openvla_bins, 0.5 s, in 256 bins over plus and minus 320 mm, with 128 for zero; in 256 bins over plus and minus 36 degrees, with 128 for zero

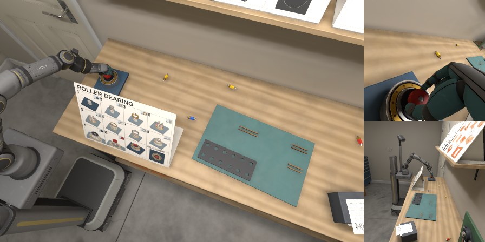R -364 -229 1097, 5 22 97, 99 -10 -2, 20, tips 19 19 104, 13 65 105, 6 37 62. Base. Camera 1871, -5 -36 -93

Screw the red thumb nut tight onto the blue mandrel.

128 128 128 105 108 60 58 127 126 129 128 128 128 128 128 128 128 128 128
